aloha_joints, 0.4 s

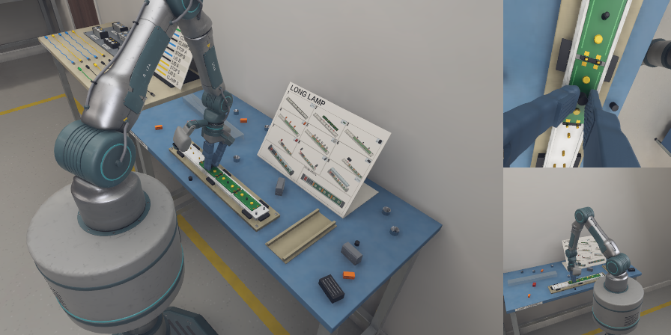R joints -17 45 118 8 29 -77, 420 137 43, -22 1 -98, -97 6 22, 12. Torso joints 296. Base. Camera -147 -682 853, 53 56 -64, 73 -68 1
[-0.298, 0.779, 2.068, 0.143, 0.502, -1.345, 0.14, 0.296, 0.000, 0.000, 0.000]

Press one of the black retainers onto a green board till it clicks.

[-0.298, 0.779, 2.068, 0.143, 0.503, -1.343, 0.25, 0.296, 0.000, 0.000, 0.000]
